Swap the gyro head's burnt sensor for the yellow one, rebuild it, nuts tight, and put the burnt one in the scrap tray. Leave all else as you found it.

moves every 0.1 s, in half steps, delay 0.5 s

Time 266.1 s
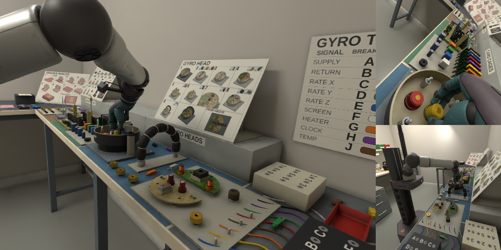C513 R438555444500600500433500574017t515530624i524562625m506563625r490543556l478542551e456485339

R500492498
R500488498
R498484498
R498482498t502519494i498492497m500487494
Rt502518494
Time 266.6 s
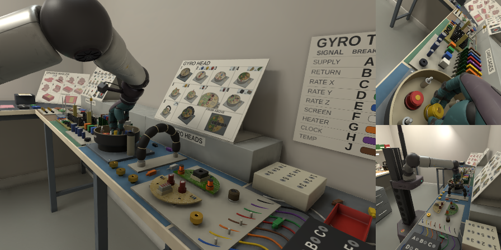C513 R438555444500600500433500574017t515531624i524562625m506563625r490543556l478542551e456485339

hold
Rm500488495
hold
hold
R496502498
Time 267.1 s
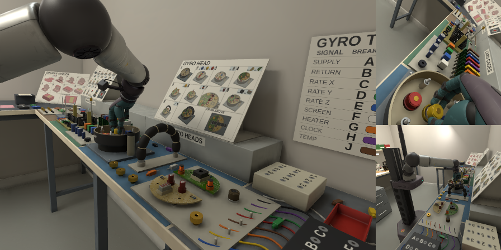C513 R438553443500600500433500574017t515530624i524562625m506563625r490543556l478542551e455484339

R496506498
R496510498
R498510498
R498510498
R498510500i499493498m499488495
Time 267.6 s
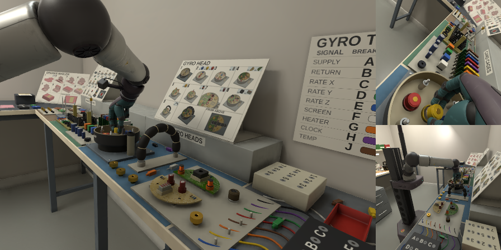C513 R438552443500600500433500574018t515529624i523562625m507563625r490543556l478542551e455484339

R498510500
R500510500
R500510498t502522493i499492498m499487494
Rt502525491i498490497m499486493
Rt502527490i498489496m499484492
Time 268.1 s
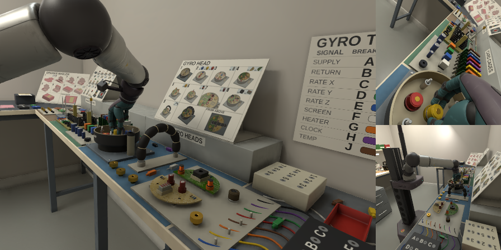C513 R437554443500600500432500574018t515529624i523562625m507563625r490543556l478542551e456484339

hold
hold
R500502498
R498496498
R498490498
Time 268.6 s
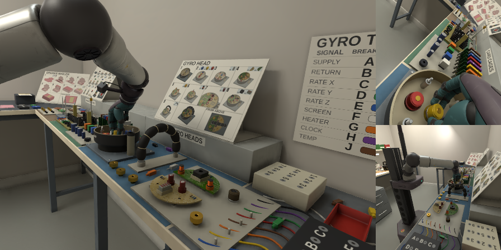C513 R437555444500600500433500574017t515530624i524562625m506563625r490543556l478542551e456485339

R498486498
R500482498t502519494i499493498m500488495
R500482498
hold
hold
